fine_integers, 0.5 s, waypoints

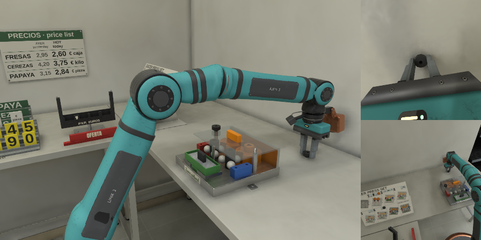R 860 203 16, 0 0 -100, -37 93 0, 30. Camera 341 -631 446, 7 94 -32, 100 -9 -3
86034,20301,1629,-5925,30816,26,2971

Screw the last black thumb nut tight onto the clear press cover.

80909,17592,7475,-9665,29870,7,11
